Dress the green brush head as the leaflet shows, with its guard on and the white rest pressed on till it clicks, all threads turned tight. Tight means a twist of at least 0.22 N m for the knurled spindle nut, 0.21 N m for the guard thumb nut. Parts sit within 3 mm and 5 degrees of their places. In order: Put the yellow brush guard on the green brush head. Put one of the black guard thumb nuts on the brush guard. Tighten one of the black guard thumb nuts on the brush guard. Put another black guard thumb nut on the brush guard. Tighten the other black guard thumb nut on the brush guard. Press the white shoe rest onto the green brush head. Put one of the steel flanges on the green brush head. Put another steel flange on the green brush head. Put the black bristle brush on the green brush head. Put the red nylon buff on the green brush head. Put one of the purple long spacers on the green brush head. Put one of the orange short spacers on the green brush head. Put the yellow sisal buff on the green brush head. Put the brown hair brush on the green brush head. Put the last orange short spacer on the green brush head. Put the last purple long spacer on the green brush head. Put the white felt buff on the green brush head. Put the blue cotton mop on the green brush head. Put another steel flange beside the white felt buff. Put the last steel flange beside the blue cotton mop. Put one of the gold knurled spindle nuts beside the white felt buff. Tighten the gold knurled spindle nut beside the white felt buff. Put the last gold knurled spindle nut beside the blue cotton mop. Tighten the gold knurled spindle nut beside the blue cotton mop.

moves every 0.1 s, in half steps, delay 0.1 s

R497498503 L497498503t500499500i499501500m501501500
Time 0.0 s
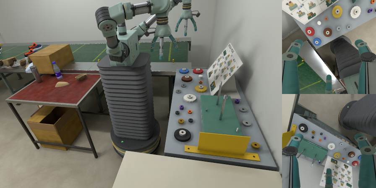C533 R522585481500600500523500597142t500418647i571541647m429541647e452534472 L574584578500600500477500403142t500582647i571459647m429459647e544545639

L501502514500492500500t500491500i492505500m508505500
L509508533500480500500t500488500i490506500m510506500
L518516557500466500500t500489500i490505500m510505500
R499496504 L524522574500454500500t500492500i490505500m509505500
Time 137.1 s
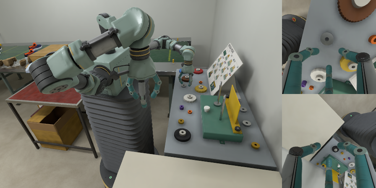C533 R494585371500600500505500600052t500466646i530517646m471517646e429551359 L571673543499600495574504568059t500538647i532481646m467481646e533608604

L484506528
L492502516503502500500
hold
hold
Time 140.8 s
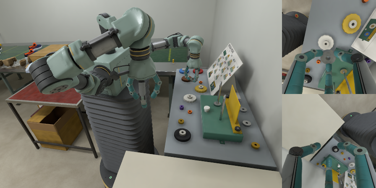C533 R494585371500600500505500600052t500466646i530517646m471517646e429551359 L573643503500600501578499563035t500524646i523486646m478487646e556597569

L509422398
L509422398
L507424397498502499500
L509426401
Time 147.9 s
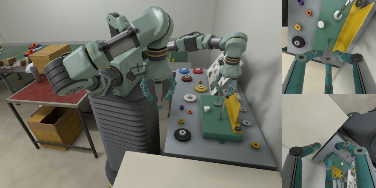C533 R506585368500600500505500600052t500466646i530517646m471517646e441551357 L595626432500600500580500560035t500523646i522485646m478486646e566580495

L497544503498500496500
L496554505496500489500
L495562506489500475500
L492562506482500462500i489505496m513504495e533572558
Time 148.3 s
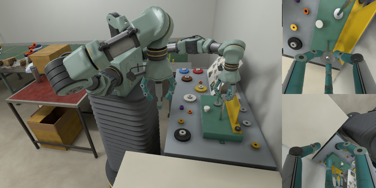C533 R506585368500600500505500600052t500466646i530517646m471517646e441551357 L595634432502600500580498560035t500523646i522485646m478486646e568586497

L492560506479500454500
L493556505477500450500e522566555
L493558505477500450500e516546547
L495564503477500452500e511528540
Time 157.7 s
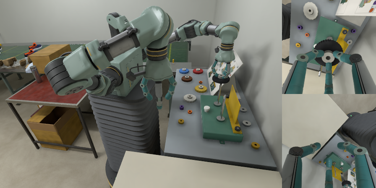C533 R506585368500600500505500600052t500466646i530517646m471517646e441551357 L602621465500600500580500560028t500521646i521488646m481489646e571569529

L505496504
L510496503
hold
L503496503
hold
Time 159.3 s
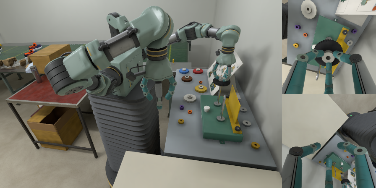C533 R506585368500600500505500600052t500466646i530517646m471517646e441551357 L603626466499600500579501561028t500521646i521488646m481489646e572573529

L497600503
L500610503
L499600502t500494498i492505496m508503497
L497570503t500498499i497502499m503501499
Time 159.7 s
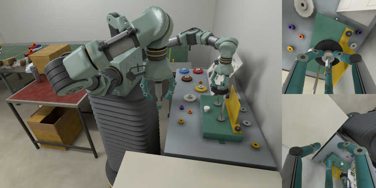C533 R506585368500600500505500600052t500466646i530517646m471517646e441551357 L603642466499600500579501561028t500521646i521488646m481488646e575583530

L497540503t500501500i501500500m499500500
L497514503t500502500i501499500m498499500
L497504503t500503500i502498500m497499500
Lt500504500i503498500m496498500
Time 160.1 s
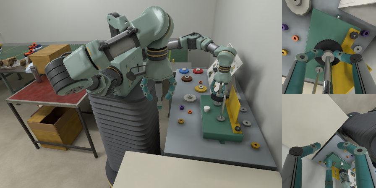C533 R506585368500600500505500600052t500466646i530517646m471517646e441551357 L603652466499600500579501561032t500522646i523488646m480488646e576589531

Lt500511500i508495500m491495500
Li506497500m492496500
Li504498500
hold
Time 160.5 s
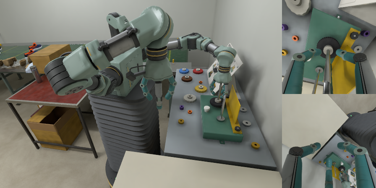C533 R506585368500600500505500600052t500466646i530517646m471517646e441551357 L603652466499600500579501561048t500532646i528484646m473484646e576589531

L499482502t500501500i501499500
L499456502
L499422502
L497396503500502500500
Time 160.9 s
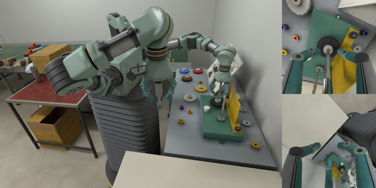C533 R506585368500600500505500600052t500466646i530517646m471517646e441551357 L603650465500600500579501561052t500534646i530483647m470483646e575587531

L498376506
L498366506
L499368520500502500500
L500378544
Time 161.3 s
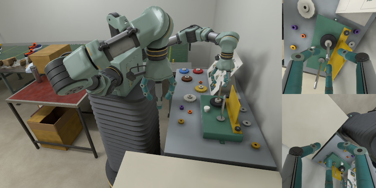C533 R506585368500600500505500600052t500466646i530517646m471517646e441551357 L603630466500600500580501560053t500534646i530483647m470483646e573575530

L503414578500504500500
L506460609
L506506627
L507536633500502500500
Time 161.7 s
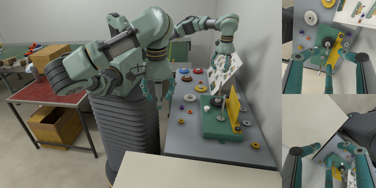C533 R506585368500600500505500600052t500466646i530517646m471517646e441551357 L604613477500600500581500559053t500534646i530483647m470483646e569565538

L507550630
L505554626500502500500
L506554624
L506554624502502501500
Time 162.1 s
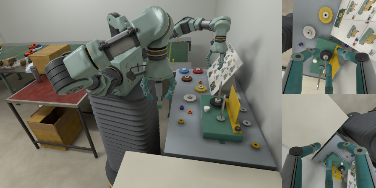C533 R506585368500600500505500600052t500466646i530517646m471517646e441551357 L606621500500600499582500558053t500534646i530483647m470483646e567570559

L505554626
L505556626500502500500
L505556626500502500500
L505554626
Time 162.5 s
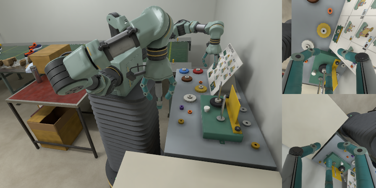C533 R506585368500600500505500600052t500466646i530517646m471517646e441551357 L607631522500600499582501557053t500534646i530483647m470483646e562577577

L505554626500502500500
L506554624
L506554624500502500500
L505554623
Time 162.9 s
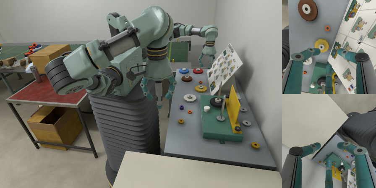C533 R506585368500600500505500600052t500466646i530517646m471517646e441551357 L608641544500600499583501556053t500534646i530483647m470483646e554585591

L505554623501502498500
L505556623
L506554624501502498500
L506554624
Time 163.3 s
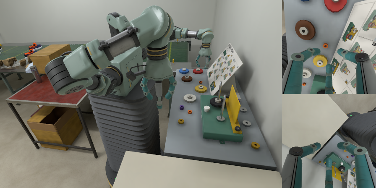C533 R506585368500600500505500600052t500466646i530517646m471517646e441551357 L609652566500600499584501555053t500534646i530483647m470483646e547591600

L505554623
L505556623
L505552616501502498500
L505548608
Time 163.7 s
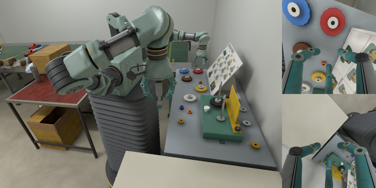C533 R507585368500600500505500600052t500466646i530517646m471517646e441551357 L610662588499600499584501554053t500534646i530483647m470483646e542596605

L502536585
L502526561
L501514537
L499506520
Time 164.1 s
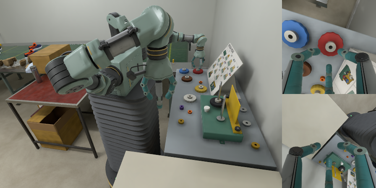C533 R507585368500600500505500600052t500466646i530517646m471517646e441551357 L611670605500600499584501554053t500534646i530483647m470483646e541599605

L497500510
L497498503
hold
hold
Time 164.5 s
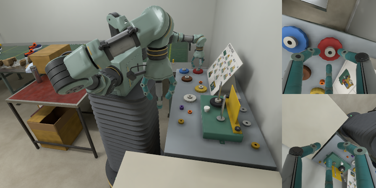C533 R507585368500600500505500600052t500466646i530517646m471517646e441551357 L611671608500600499584500554053t500534646i530483647m470483646e542599605

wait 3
L497494497
L495494496
hold
hold
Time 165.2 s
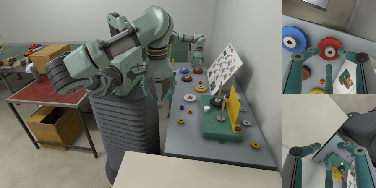C533 R507585368500600500505500600052t500466646i530517646m471517646e441551357 L611671607500600500584500554053t500534646i530483647m470483646e542599605

L497496497
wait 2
L503504500
L506514499
L506526499
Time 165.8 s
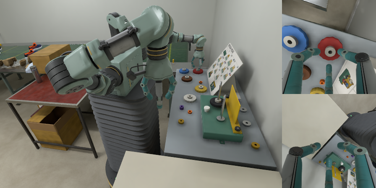C533 R507585368500600500505500600052t500466646i530517646m471517646e441551357 L611671607500600500584500554053t500534646i530483647m470483646e542600605

L500532500t500496500i497502500m503502500
L498526499t500488500i490506500m510506500
L497516500i490506500m510506500
L497506500500500500500t500499500i498501500m502501500
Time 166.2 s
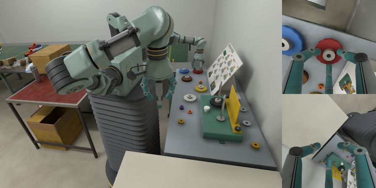C533 R507585368500600500505500600052t500466646i530517646m471517646e441551357 L612677607500600500584500554045t500530647i527485647m474485647e544601603

Lt500495499i494504498m506504498
Lt500492497i490506496m509505496
Lm510506496
Lt500495498i493504497m507504497
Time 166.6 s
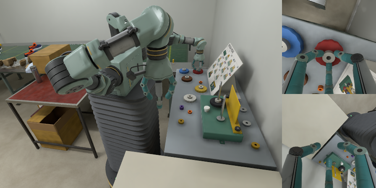C533 R506585368500600500505500600052t500466646i530517646m471517646e441551357 L612678607500600500584500554030t500523646i520488646m480489646e544602603

Lm506503498
hold
L497492497
L498474493500502500500
L496452483500506500500
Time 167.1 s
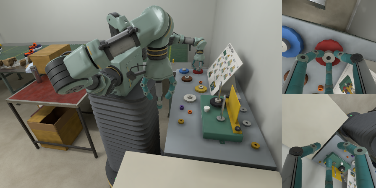C533 R507585368500600500505500600052t500466646i530517646m471517646e441551357 L612678607500600500584500554029t500523646i520488646m481489646e544602603

L493436452500512500500
L490432421500522500500e493472502
L486434395500528500500
L483438385500530500500t500494498i492505497m508504497
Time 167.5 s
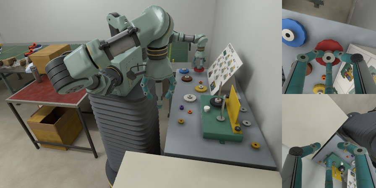C533 R506585368500600500505500600052t500466646i530517646m471517646e441551357 L612668598500600500589500546029t500523646i520488646m481489646e542599605

L484440381500532500500t500493497i491506496m509505496
L486442379500532500500m510505496
L484442378500534500500
L484444378499532502500m509505496
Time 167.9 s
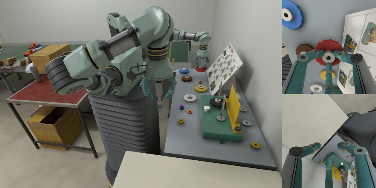C533 R507585368500600500505500600052t500466646i530517646m471517646e441551357 L610658577500600500596500528028t500522646i520489646m481489646e543594603

L484444378499532502500
L484446378499532502500
L484446378500534500500e545460446
L484446378500534500500
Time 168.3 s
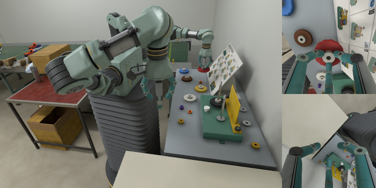C533 R507585368500600500505500600052t500466646i530517646m471517646e441551357 L608649555500600500600500508028t500522646i520489646m481489646e549590598

L484444378500532500500
L484446378499532502500
L484446378497532500500
L483446379498532499500
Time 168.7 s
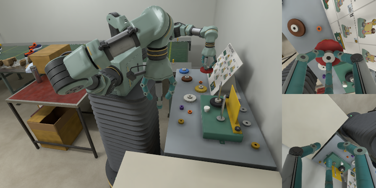C533 R506585368500600500505500600052t500466646i530517646m471517646e441551357 L605639534499600500599501488028t500522646i520489646m481489646e557583587

L483446379498532499500
L484446381500532500500
L486446379500534500500
L486446379500532500500
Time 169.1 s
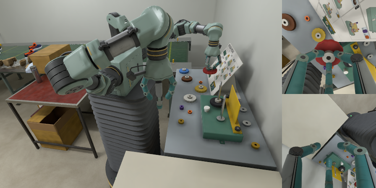C533 R506585368500600500505500600052t500466646i530517646m471517646e441551357 L603630512500600500595500468028t500522646i520489646m481489646e563576573

L486446379500532500500
L486446379499532502500
L484446381498532499500
L483448379498532499500
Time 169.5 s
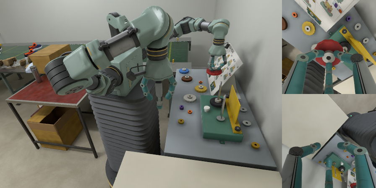C533 R506585368500600500505500600052t500466646i530517646m471517646e441551357 L601621490499600500586501450028t500522646i520489646m481489646e568569555

L484454378498532499500
L484464375500530500500
L485476374500528500500i490505496
L484488372498526499500
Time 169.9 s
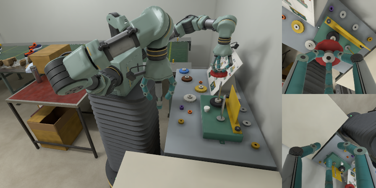C533 R506585368500600500505500600052t500466646i530517646m471517646e441551357 L599614468500600500575501434028t500522646i520489646m481489646e568563534

L484502372498524499500
L484514375498522499500
L485524386498516499500
L487528403498512499500
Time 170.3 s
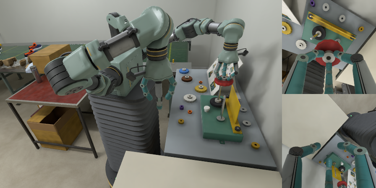C533 R506585368500600500505500600052t500466646i530517646m471517646e441551357 L597615445499600501565501424028t500522646i520489646m481489646e565563510

L489522431498508499500
L493516455498506499500
L495508478
L496506489
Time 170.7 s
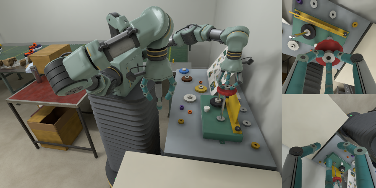C533 R506585368500600500505500600052t500466646i530517646m471517646e441551357 L595619432500600500561500421028t500522646i520489646m481489646e561568494

hold
hold
hold
hold
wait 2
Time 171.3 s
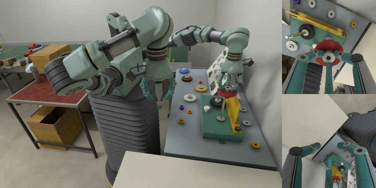C533 R506585368500600500505500600052t500466646i530517646m471517646e441551357 L595620430500600500561500421028t500522646i520489646m481489646e560569492

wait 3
L498498509
hold
L498498509
hold
hold
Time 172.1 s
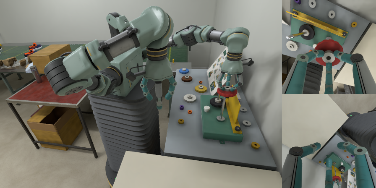C533 R506585368500600500505500600052t500466646i530517646m471517646e441551357 L595620431500600500561500421028t500522646i520489646m481489646e561569493

L496498505
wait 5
L495504503
L492510504500502500500
L492514504
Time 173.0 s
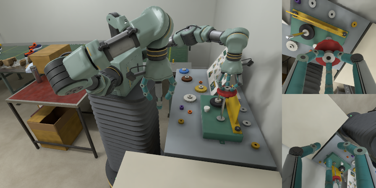C533 R506585368500600500505500600052t500466646i530517646m471517646e441551357 L595620431500600500561500421028t500522646i520489646m481489646e561569493

L495514506
L498518506
L498526506
L497536503
